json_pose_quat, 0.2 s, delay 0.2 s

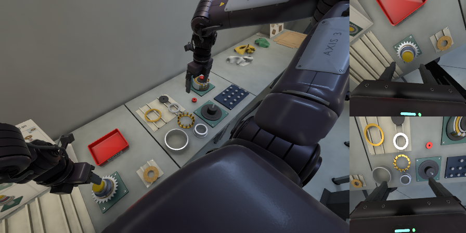R 416 -463 282, 0 0 -100, 0 -100 0, 110. L 372 109 204, 0 0 -100, -60 -80 0, 64. Base. Camera 112 -52 674, 46 -41 -79, -66 -75 0
{"right": {"position": [0.416, -0.463, 0.282], "rotation": [0.001, -1.000, 0.000, 0.001], "gripper": 0.110}, "left": {"position": [0.372, 0.109, 0.204], "rotation": [0.000, -0.948, 0.317, 0.000], "gripper": 0.064}, "base": [0.000, 0.000, 0.000]}

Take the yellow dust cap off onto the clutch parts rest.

{"right": {"position": [0.416, -0.463, 0.281], "rotation": [0.001, -1.000, 0.000, 0.000]}, "left": {"position": [0.374, 0.108, 0.174]}}
